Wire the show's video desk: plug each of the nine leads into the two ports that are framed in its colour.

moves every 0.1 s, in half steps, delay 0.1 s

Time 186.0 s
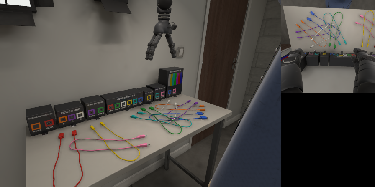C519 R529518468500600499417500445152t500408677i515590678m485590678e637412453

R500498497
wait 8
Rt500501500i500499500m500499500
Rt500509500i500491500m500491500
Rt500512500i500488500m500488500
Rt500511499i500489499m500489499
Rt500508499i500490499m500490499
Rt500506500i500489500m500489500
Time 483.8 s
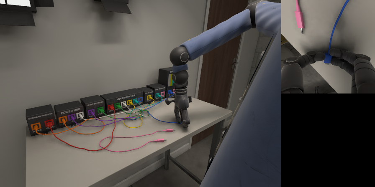C519 R556605429514599498497503600012t500481657i515512657m485518659e636467448

hold
Rt500513493i500491497
hold
R501496498501500498500
R502484497502500501500e508492493
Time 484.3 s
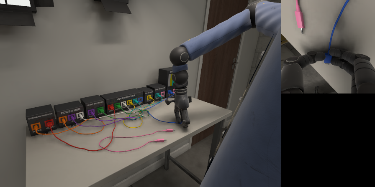C519 R556605429514599498497503600011t500481658i515512657m485518660e636467449

R501468496
R501452496502498504500t500511495i500493498m500490496
R500450497503498505500t500510495
R500456497
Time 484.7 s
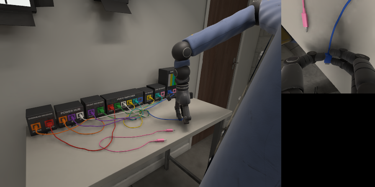C519 R556598429512599499496501600011t500481658i515512659m485518660e639464447

R500470497502500501500
hold
hold
hold
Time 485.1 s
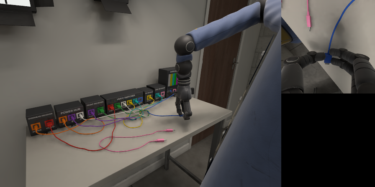C519 R556593429511599500496500600011t500481658i515512659m485518660e643462445

hold
hold
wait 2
R487482510500510500500
R474466523500524500500e494486498
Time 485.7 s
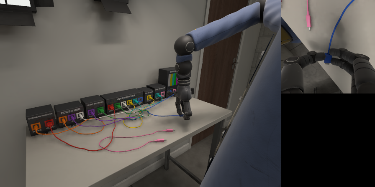C519 R556593429511599500497500600011t500481658i515512659m485518660e643462445

R463458534502542501500e487480497
R459462539502556501500t500511494i500492496m500489495e483484499
R463474534502566501500t500512494i500491496m500488495e488496503
R471488528502570501500t500514493i500490495m500487494e491508505
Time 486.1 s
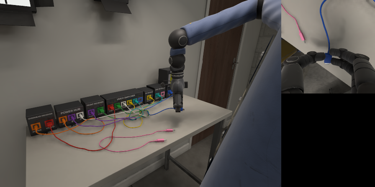C519 R548586437510599497530500595011t500481658i515512659m485518660e639458444

R476496524501570498500t500514492m500486493e494512508
R477498523501570498500t500515492i500490495e491516508
R476498521503570500500e495514506
R476496521503568500500e498514506
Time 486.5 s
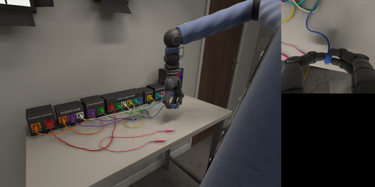C519 R543586442508599493573498568011t500482658i515511659m485518660e637459446

R476496521502568501500e496514505
R476498521502570501500
R477498523501570498500
R477498523501570498500
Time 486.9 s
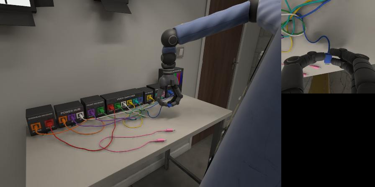C519 R538586447505599491597498523011t500482659i515511659m485518660e635461447

R476498521500570500500e499514504
R477498520500570500500
R476496521501570498500
R476498521501570498500
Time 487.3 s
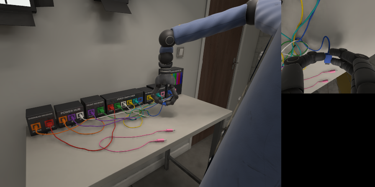C519 R533586452501599489596496473011t500482659i515511659m485518660e634464448

R476498521500570500500
R477498523500570500500e499516504
R477496523500570500500e496514505
R476496521500570500500e493514505
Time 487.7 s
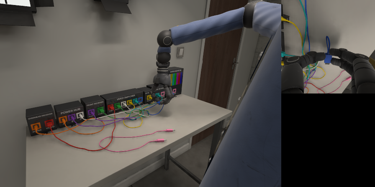C519 R528586458497599490570495429011t500482659i515511659m485518660e633467449

R477498520497570500500e496516505
R478498521497568500500
R477498523500570500500
R476498521500570500500
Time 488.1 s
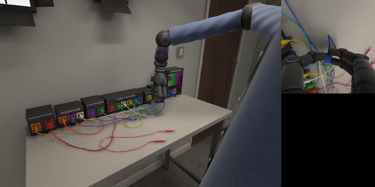C519 R523586463493599491526493404011t500482659i515511659m485518660e632470450

R477498520499570502500
R476496521499570502500e491514505
R477498520497570500500e488510506
R474496520499570502500e485512506
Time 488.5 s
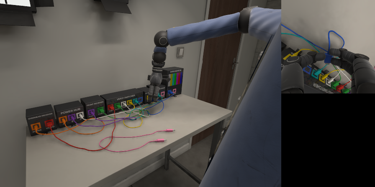C519 R518586468489599495475492403011t500482659i515511659m485518660e630473451

R476498521499570502500e488514506
R474502523499568502500
R471518531499556502500
R468532538499542502500
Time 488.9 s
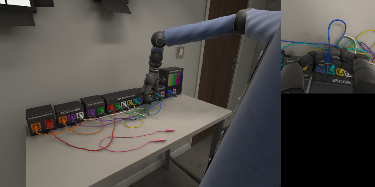C519 R512587473487599499432491427011t500482659i515511659m485518660e627475453

R470534535500526500500
R479528524502512501500
R490514510
hold
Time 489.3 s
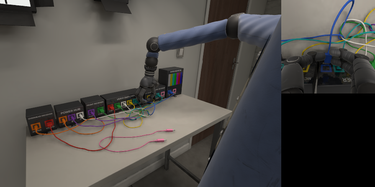C519 R507594480487599501421490439011t500482659i515511659m485518660e620480455

Rt500511494i500492496m500488495
Rm500489495
hold
R498496499
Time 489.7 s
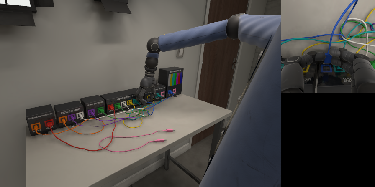C519 R507594480487599501421490439011t500481659i515511659m485518661e620480455

R496496505498500499500
R491496511
R487496513500500497500
R489496511
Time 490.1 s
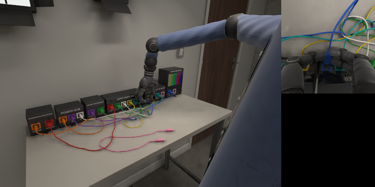C519 R506594482487599500421490439011t500481659i515511659m485518661e619480455

R490500510e480498502
R493502509
R492498507
R495496503
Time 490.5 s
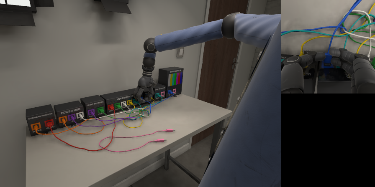C519 R504595485488599500421491439011t500481659i515511659m485518661e615479456

R495496503t500513493i500491495m500487494
Rt500514492i500490495m500486493
Rt500515492i500489495
hold
Rt500517490i500487494m500483492
R493496505t500523485i500482490m500478488
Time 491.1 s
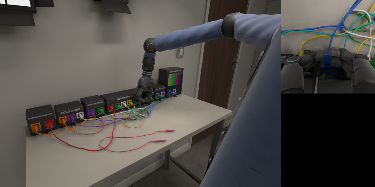C519 R504595485488599500421491439011t500482659i515511659m485519661e614479456

R490496510t500524484i500482489
R487496513i500482489m500477488
R486494515
R485492516
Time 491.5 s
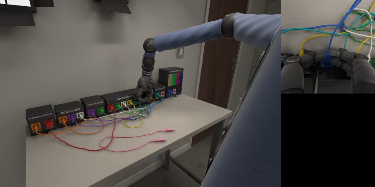C519 R504595486488599500421491439010t500482659i515511659m485518661e614479456

R486494515
R489496511
R489498511
R492498507
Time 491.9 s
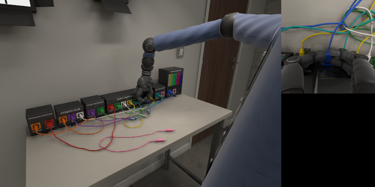C519 R503595487488599501421491439010t500482659i515511659m485518661e613480456

R496498502
hold
hold
Rm500477487
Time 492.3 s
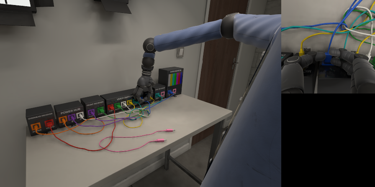C519 R503595487488599501421491439010t500482659i515511659m485518661e613480456

Rt500518489i500489493m500483491
Rt500505496i500502498m500495496
Rt500495500i500511501m500504499
Rt500493500i500512501m500505499
Rt500493500i500512502
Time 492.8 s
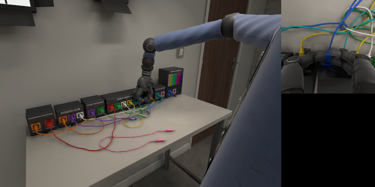C519 R503595487488599501421491439013t500481658i515514658m485520660e613480456

Ri500508501m500504500
Rt500499500i500502500
R497492498t500498500i500501500m500507501
R499474492m500507501
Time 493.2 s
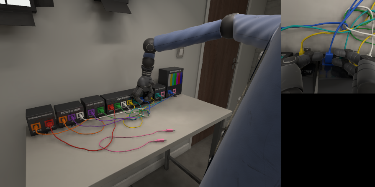C519 R503595487488599501421491439027t500474658i515526660m485522659e613480456

R508454481500498500500t500503500i500496500m500503501
R526446454500490500500t500506499i500497499m500496499e533474490
R541456431500478497500t500513495i500491496m500488496
R537472433501458498500t500518491i500486493m500483493
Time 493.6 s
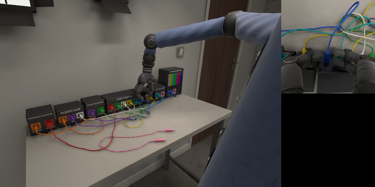C519 R505588483488599500423491437025t500476658i515523660m485526660e618476455

R524490447501440498500t500498501i500500501m500500501
R515500461500432497500t500490505i500505504e505490497
R511500463500430497500t500489506m500507504e500488497
R510498462501432498500m500503502e500490497
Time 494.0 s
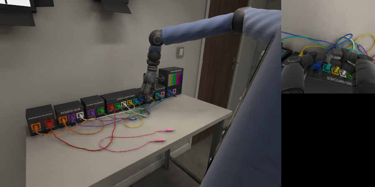C519 R511585472489599497453492412014t500482656i515518659m485519658e624473453

R511498460500432500500e501492498
R511498463500432500500e501492498
R513500464503432500500e497488498
R511502463503432500500
